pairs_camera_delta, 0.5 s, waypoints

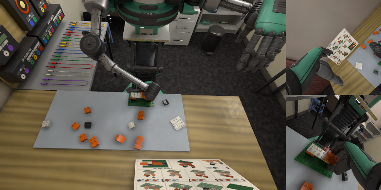R 23 0 792, -4 53 85, 4 -85 53, 31, tips 15 22 124, 24 69 125, 7 68 124, -10 43 56, -22 41 51. L 280 -124 384, -3 52 85, 28 -81 51, 96, tips 15 12 123, 21 -106 124, 4 -106 125, -13 -107 122, -28 -104 102. Base. Camera 739, 3 -53 -85

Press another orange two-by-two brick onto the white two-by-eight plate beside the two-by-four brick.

R: position x=-28 y=-20 z=-46 rotation rx=-0.4 ry=+6.1 rz=+9.0 grip=+12 thumb thumb_x=+0 thumb_y=-6 thumb_z=+0 index index_x=+0 index_y=+6 index_z=+0 middle middle_x=-1 middle_y=+7 middle_z=+1 ring ring_x=+0 ring_y=-2 ring_z=+9 little little_x=+1 little_y=-2 little_z=+5 | L: position x=+0 y=+0 z=+0 rotation rx=-0.2 ry=-0.1 rz=-0.6 | base forward=-1 left=+1 turn_left=+0.0
